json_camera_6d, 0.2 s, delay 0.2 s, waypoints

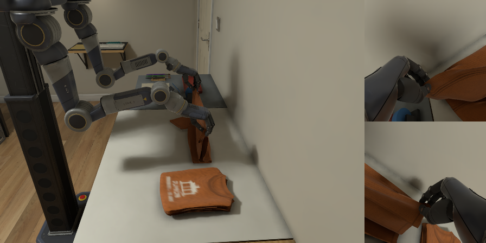R 85 36 1025, 26 84 47, 96 -26 -7, 0, tips 18 46 122, 22 61 126, 3 56 124, -13 53 122, -28 55 110. L 61 -175 1388, 25 85 47, -97 25 7, 0, tips 17 -45 121, 20 -61 126, 4 -59 125, -13 -54 121, -28 -57 110. Base. Camera 661, 0 -88 -47
{"right": {"position": [0.085, 0.036, 1.025], "rotation": [-0.062, -0.468, 0.882, 0.963, -0.261, -0.070], "gripper": 0.000, "thumb": [0.018, 0.046, 0.122], "index": [0.022, 0.061, 0.126], "middle": [0.003, 0.056, 0.124], "ring": [-0.013, 0.053, 0.122], "little": [-0.028, 0.055, 0.110]}, "left": {"position": [0.061, -0.175, 1.388], "rotation": [0.060, 0.468, -0.882, -0.966, 0.250, 0.066], "gripper": 0.000, "thumb": [0.017, -0.045, 0.121], "index": [0.020, -0.061, 0.126], "middle": [0.004, -0.059, 0.125], "ring": [-0.013, -0.054, 0.121], "little": [-0.028, -0.057, 0.110]}, "base": [0.000, 0.000, 0.000]}

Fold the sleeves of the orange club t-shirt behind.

{"right": {"position": [0.075, 0.045, 1.029], "rotation": [-0.062, -0.469, 0.881, 0.953, -0.291, -0.088], "gripper": 0.000, "thumb": [0.019, 0.066, 0.111], "index": [0.020, 0.043, 0.118], "middle": [0.004, 0.050, 0.121], "ring": [-0.013, 0.053, 0.122], "little": [-0.028, 0.056, 0.110]}, "left": {"position": [0.050, -0.166, 1.392], "rotation": [0.060, 0.470, -0.881, -0.953, 0.290, 0.089], "gripper": 0.000, "thumb": [0.019, -0.066, 0.111], "index": [0.020, -0.043, 0.119], "middle": [0.004, -0.053, 0.122], "ring": [-0.013, -0.055, 0.121], "little": [-0.028, -0.057, 0.110]}, "base": [0.000, 0.000, 0.000]}
